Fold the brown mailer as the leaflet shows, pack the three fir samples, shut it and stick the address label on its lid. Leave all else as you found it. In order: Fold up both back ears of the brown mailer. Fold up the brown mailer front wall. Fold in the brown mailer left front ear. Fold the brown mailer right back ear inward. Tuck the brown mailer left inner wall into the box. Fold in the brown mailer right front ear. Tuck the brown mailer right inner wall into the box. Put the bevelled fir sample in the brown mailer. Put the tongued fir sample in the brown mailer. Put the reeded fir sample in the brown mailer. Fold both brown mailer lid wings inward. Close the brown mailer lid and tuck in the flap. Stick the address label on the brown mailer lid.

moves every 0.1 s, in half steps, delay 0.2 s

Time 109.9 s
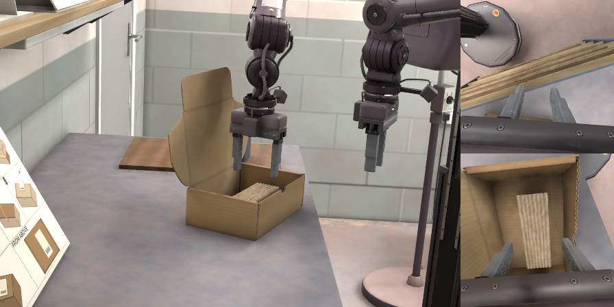C515 R523608632500600500589500455076e527510701 L575594592500600500459500409040e630505549

hold
hold
hold
hold
hold
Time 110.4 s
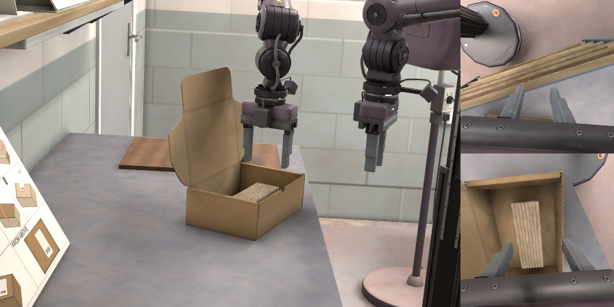C515 R526606633500600500589500455076e527509702 L575594592500600500459500409040e630505549

B499504495
B498511486
B497519475
B497527466
B496534457
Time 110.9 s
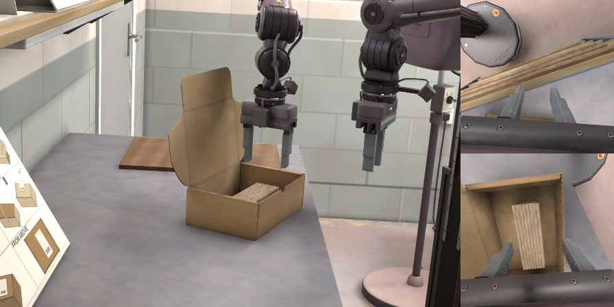C515 R526606634500600500588500453076e529509702 L574594592500600500456500410040e629505547

B495540450
B495545443
B495549436
B495553431
B494555429
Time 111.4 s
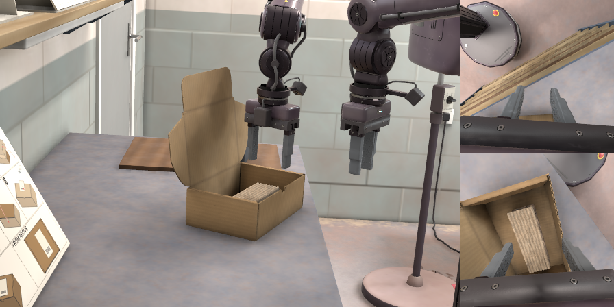C515 R528606635500600500578500437076e542509702 L567594584500600500440500420040e614505532

B494557427
B495558426
B495557427
B494555429
B494552433
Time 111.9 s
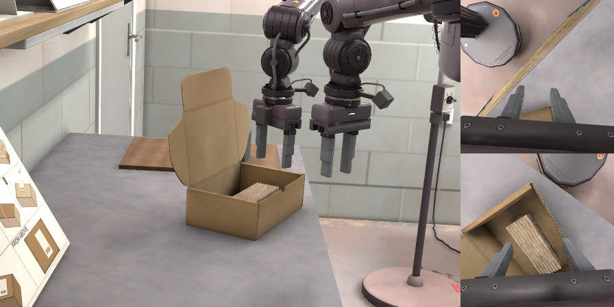C515 R530606637500600500558500418076e562510697 L554594578500600500420500439040e585505515

B495548438
B496543445
R503498503 B496537452
B496531460
B496524469
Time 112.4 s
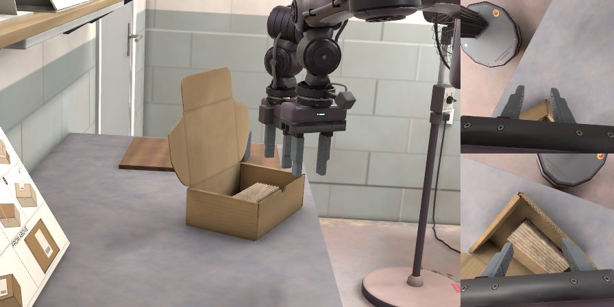C515 R532606638500600500537500407076e578509689 L541594575500600500408500460040e556505506

B497516478
B499508489
hold
hold
hold
